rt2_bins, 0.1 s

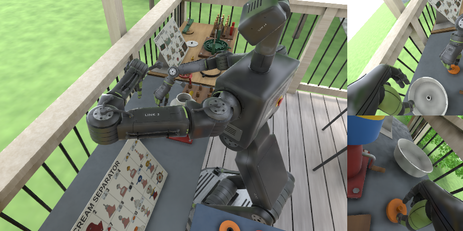R 534 -34 44, 0 4 -100, 11 99 4, 13, tips 15 27 124, 15 66 125, 6 44 74, -10 40 66, -21 39 59. L 482 177 310, 0 0 -100, -97 26 0, 36, tips 15 -21 124, 24 -73 125, 6 -72 126, -10 -40 66, -21 -39 60. Base. Camera -175 636 964, 47 -51 -72, -74 -67 -1

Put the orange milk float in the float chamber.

0 128 128 126 128 128 128 219 128 128 128 128 128 128 128 128 128 128 128 128 128 128 128 128 128 128 128 128 128 159 128 128 128 128 128 128 128 128 128 128 128 128 128 128 128 128 128 128
